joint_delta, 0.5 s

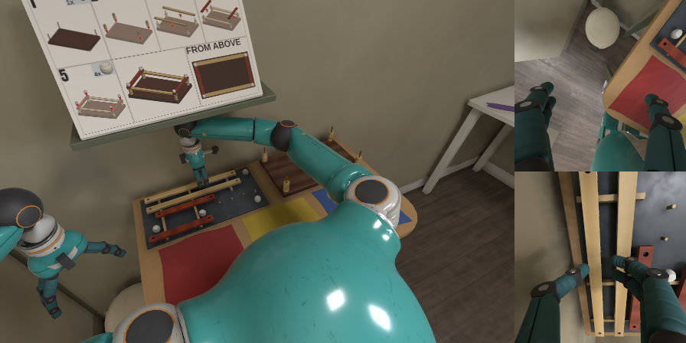R joints 109 32 -64 67 -99 96 66, 601 -27 53, 3 -2 -100, -99 15 -3, 30, tips 0 -24 146, 12 23 147, -12 23 146. L joints 104 114 -55 134 -62 94 -20, 332 329 184, 0 0 -100, 34 -94 1, 126, tips 0 75 145, 12 -74 147, -12 -74 147. Torso joints 379. Base. Camera -74 147 719, 61 -38 -69, -55 -84 -3

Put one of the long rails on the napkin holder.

R523430490394490482469501t500500500i500501500m500500500 B500500500
